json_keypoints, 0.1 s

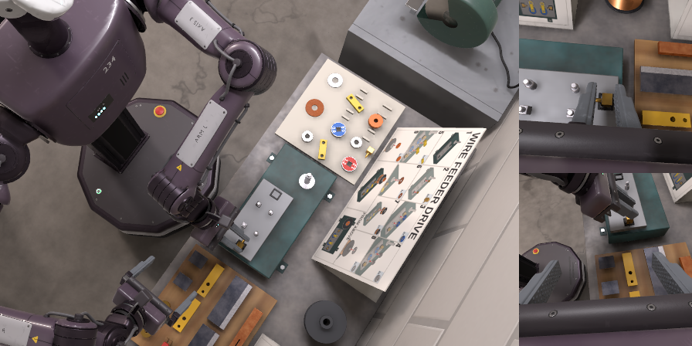R 446 -244 202, 5 72 -69, 100 -7 0, 110. L 516 -87 105, 68 0 -73, 0 -100 0, 21. Base. Camera 633 -167 1401, -13 18 -97, 82 57 0
{"right": {"points": [439.9, -330.4, 285.6, 381.3, -239.6, 202.3, 511.0, -248.6, 202.6]}, "left": {"points": [434.5, -87.3, 192.6, 516.1, -107.6, 104.6, 516.0, -66.7, 104.6]}, "base": [0.0, 0.0, 0.000]}

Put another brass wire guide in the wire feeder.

{"right": {"points": [439.5, -330.0, 285.8, 380.9, -239.4, 202.3, 510.6, -248.5, 202.7]}, "left": {"points": [447.5, -52.6, 217.6, 528.5, -75.0, 129.0, 528.4, -29.0, 129.2]}, "base": [0.0, 0.1, 0.000]}
